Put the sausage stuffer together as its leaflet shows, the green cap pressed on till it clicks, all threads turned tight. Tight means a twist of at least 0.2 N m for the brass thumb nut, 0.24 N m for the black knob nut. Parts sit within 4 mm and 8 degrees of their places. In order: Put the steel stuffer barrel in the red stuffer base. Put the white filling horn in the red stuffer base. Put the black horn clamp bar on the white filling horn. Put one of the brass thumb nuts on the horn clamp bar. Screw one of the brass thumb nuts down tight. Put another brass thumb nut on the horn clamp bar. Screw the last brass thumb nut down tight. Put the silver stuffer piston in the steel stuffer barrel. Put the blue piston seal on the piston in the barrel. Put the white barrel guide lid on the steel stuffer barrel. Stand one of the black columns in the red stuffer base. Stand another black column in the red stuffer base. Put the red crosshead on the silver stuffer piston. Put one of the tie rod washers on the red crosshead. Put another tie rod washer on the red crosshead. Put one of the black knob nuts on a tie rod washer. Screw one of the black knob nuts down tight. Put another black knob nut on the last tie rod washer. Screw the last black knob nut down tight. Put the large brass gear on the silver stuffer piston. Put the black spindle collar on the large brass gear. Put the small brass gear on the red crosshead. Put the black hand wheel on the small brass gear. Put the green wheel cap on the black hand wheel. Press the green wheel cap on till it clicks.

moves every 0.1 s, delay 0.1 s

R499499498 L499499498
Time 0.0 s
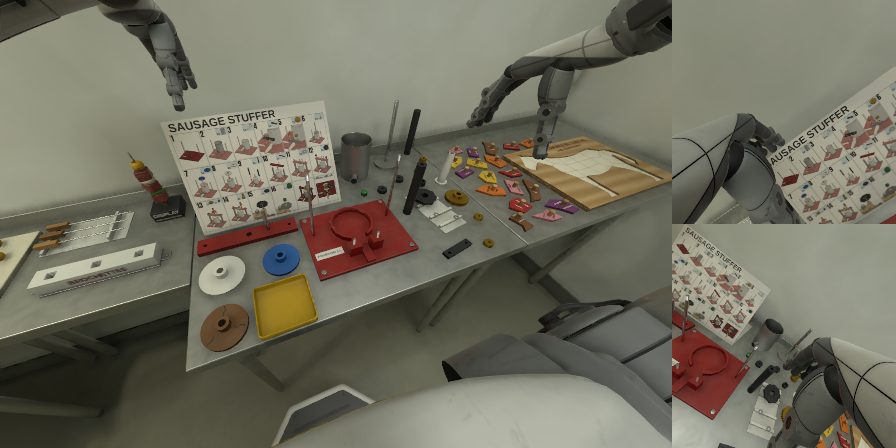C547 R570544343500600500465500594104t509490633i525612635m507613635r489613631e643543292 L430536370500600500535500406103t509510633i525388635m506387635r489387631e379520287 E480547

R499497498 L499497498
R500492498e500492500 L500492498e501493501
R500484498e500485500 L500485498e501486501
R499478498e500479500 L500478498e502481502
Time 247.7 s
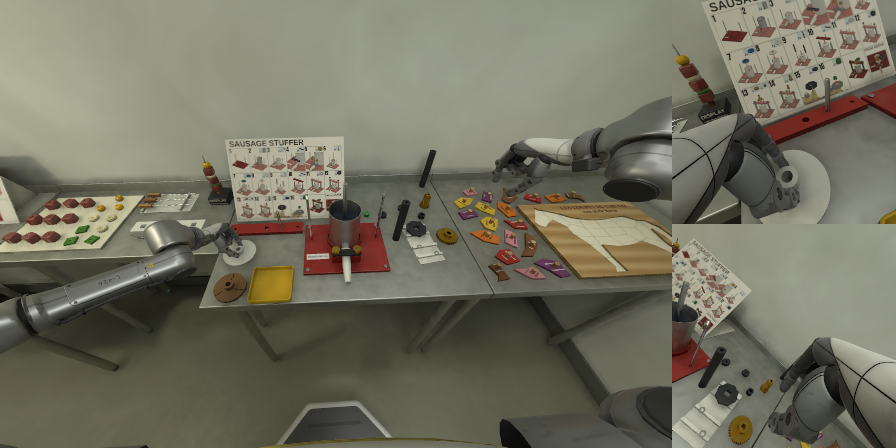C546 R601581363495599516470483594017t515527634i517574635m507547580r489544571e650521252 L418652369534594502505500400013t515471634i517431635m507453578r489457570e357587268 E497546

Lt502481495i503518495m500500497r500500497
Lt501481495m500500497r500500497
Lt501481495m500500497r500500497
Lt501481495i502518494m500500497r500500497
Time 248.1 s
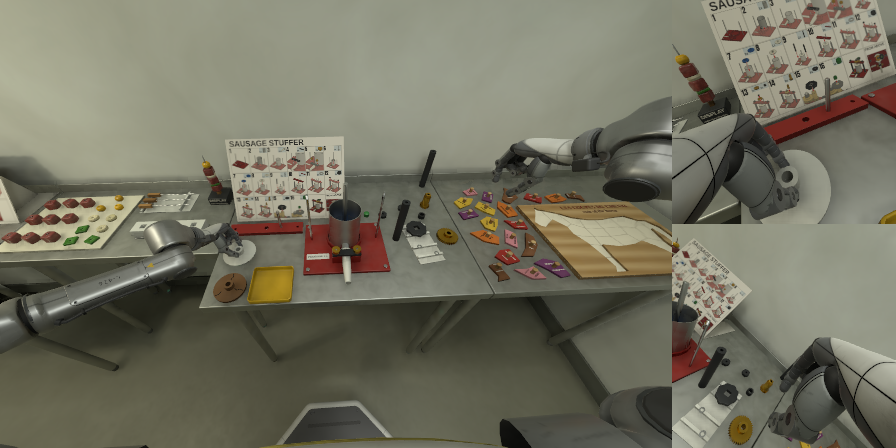C546 R601581363495599516470483594017t515527634i517574635m507547580r489544571e650521252 L418652369534594502505500400012t515471634i517431635m507453575r489457566e357587267 E497546

Lt502481495m500500497r500499497
Lt501481495m500500497r500499497
L499499499t502481495m500500497r500499497
Lt502481494m500500497r500499498
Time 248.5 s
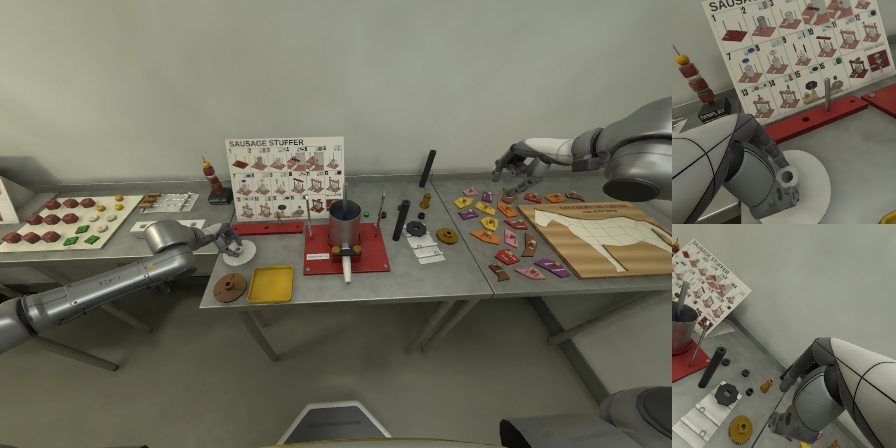C546 R601581363495599516470483594017t515527634i517574635m507547580r489544571e650521252 L418652369534594502505500400012t515470634i517431635m507453571r489456563e357587267 E497546

Lt502481494m500499498
Lt502481494m500499498r500498499
Lt502481495
L500498499t502481495
L500490499t502481495
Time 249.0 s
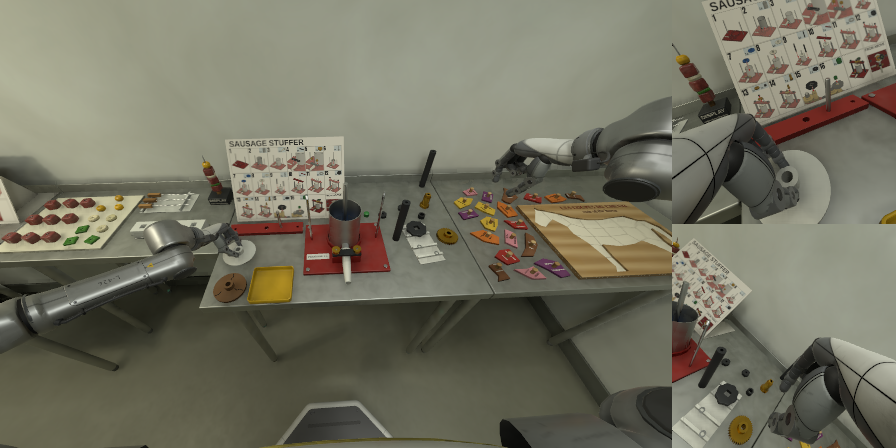C546 R601581363495599516470483594017t515527634i517574635m507547580r489544571e650521252 L418652369534594502505500400012t515470634i517431635m507452568r489453560e357586267 E497546

L501478500t502481494
L509466501t502481494
L519458502t502481494
L525454503t502482495
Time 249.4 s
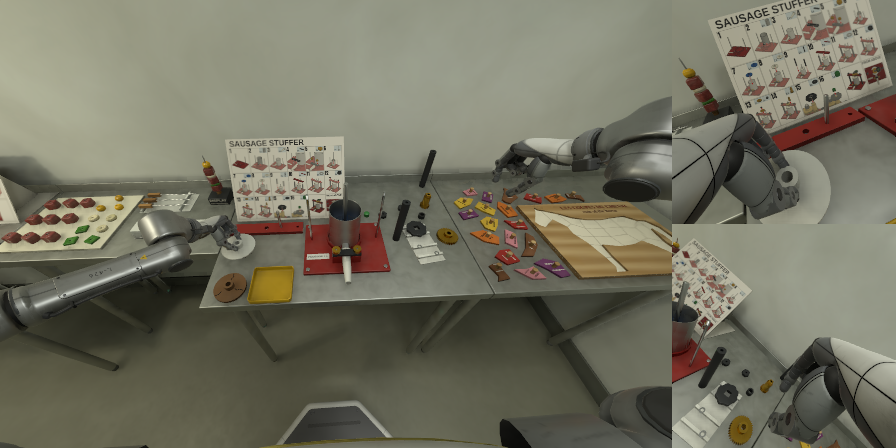C546 R601581363495599516470483594017t515527634i517574635m507547580r489544571e650521252 L423637370534594502505500400012t515470634i517431635m507452567r489453560e356581270 E497546

L527452504t502482495e503483521
L528453504t502482495e505483523
L528454504500500500500t502481495e507483524
L528454504t502481495
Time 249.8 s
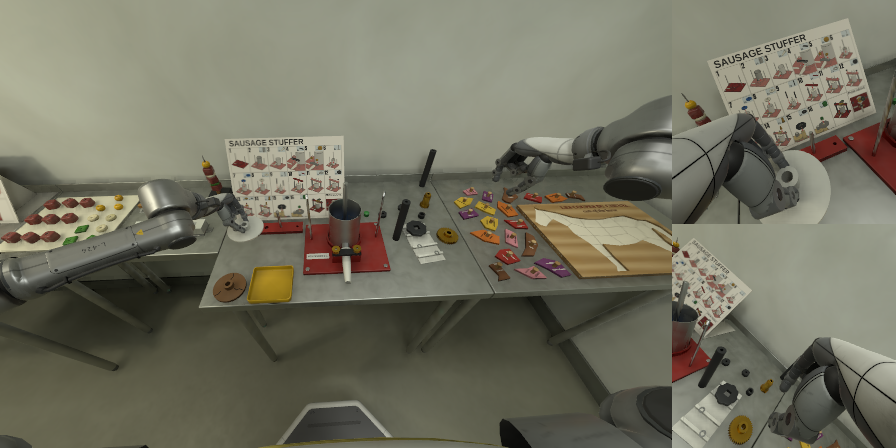C546 R601581363495599516470483594017t515527634i517574635m507547580r489544571e650520252 L433620372534594502506500400012t515470634i517431635m507452567r489453560e358574278 E497546

L527454503t502481494
L527453503t502481494
L528453504t502481494
L529455504t502482495
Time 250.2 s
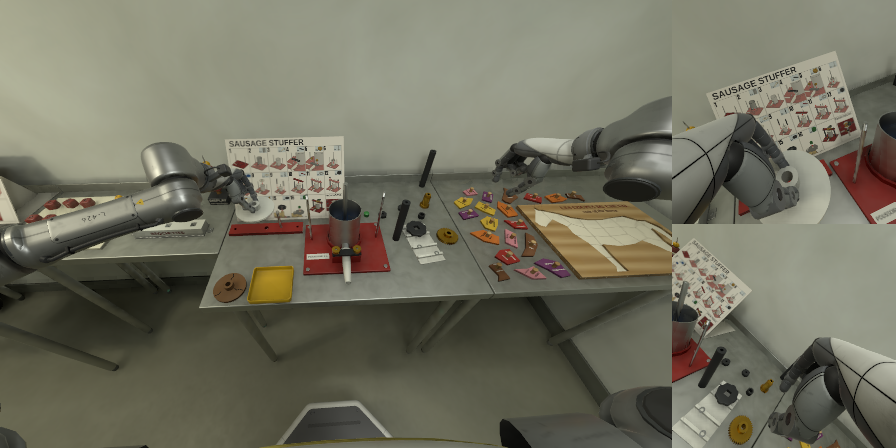C546 R601581363495599516470483594017t515527634i517574635m507547580r489544571e650520252 L445601374534594502506500400012t515470634i517431635m507452567r489453560e362567289 E497546

L530457504t502482495
L537466505t502482495
L545479507t502482495e531493537
L550489508t502481495
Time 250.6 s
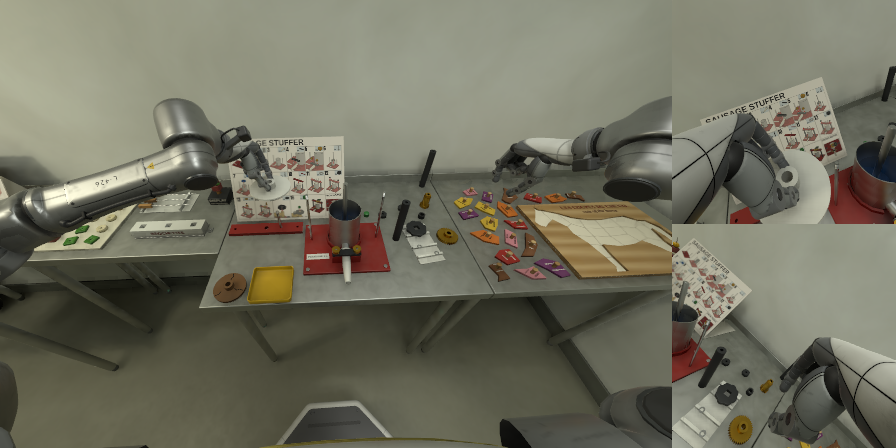C546 R601581363495599516470483594017t515527634i517574635m507547580r489544571e650520252 L461587377534594502505500400012t515470634i517431635m507452567r489453560e372562302 E497546

L552492508t502481495
L552494507500500500500t502481494
L551494507t502481494
L551493506t502481494
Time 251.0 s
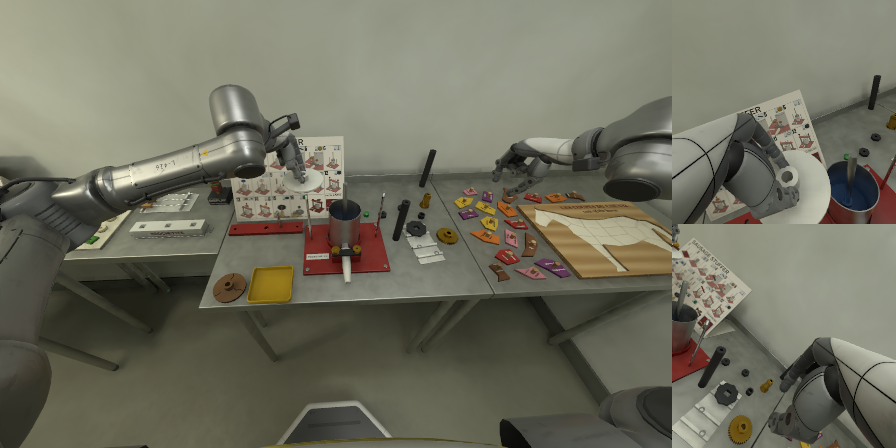C546 R601581362495599516470483594017t515527634i517574635m507547580r489544571e649520251 L484584380534594501505499400012t515470634i517431635m507452567r489453560e390563317 E497546

L550493507t502482495e544497525
L546496506t502482495e541494521
L540499505t502482495e536497516
L526504503t502482495e525505509
